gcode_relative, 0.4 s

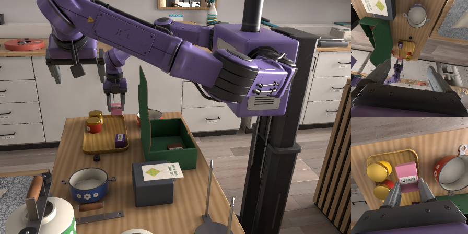R 513 -213 88, 1 0 -100, -100 -9 -1, 45. L 581 250 372, 0 -59 -81, 100 0 0, 94. Base. Camera 477 998 603, -16 -89 -42, -99 16 3

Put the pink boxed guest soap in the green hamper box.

T1 G91 G1 X-93.0 Y4.1 Z47.2 A0.3 B0.1 C-0.6 S41.7
